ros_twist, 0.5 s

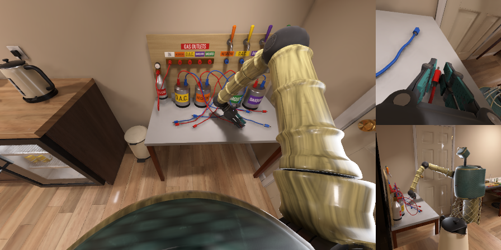R 707 -461 43, -48 -66 -58, -81 59 0, 19. Base. Camera 131 -11 686, 69 -8 -72, -12 -99 0

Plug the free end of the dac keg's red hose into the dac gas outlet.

twist: {linear: {x: 0.031, y: 0.084, z: 0.173}, angular: {x: 0.00, y: -0.01, z: 0.54}}
gripper: {position: 0.000}
cmd_vel: {linear: {x: 0.000, y: 0.000}, angular: {z: 0.000}}
